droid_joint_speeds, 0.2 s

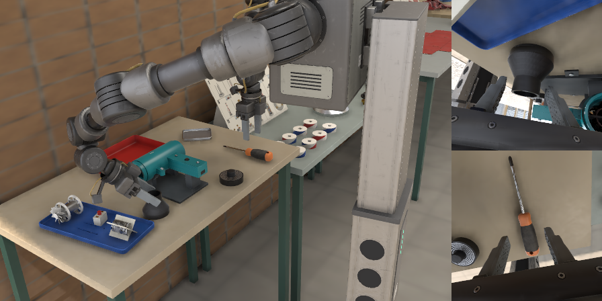R joints 80 32 -121 121 -62 -26 6, 358 -228 85, -1 0 -100, -19 -98 0, 56. L joints 69 19 -113 47 -68 49 -18, 474 201 57, -50 -50 -70, 71 -71 0, 64. Torso joints 886. Base. Camera -284 1199 791, 42 -80 -44, -90 -44 -4

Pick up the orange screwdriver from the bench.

[-0.23, -0.06, -0.11, -0.33, 0.27, -0.12, -0.25, 0.49, 0.00, 0.00, 0.00, 0.00, 0.00, 0.00, 0.00, 0.42, 0.002, 0.000, 0.000, 0.00]
